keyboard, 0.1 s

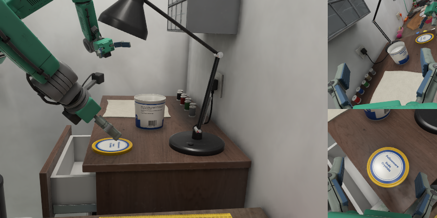R -158 261 774, 35 68 65, 71 26 -65, 116. L -195 88 1234, 60 7 -79, -77 31 -56, 116. Camera 1186, 1 26 97, 100 -4 0

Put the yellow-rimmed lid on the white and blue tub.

R> d3 f5 w2 k4 e2 j1
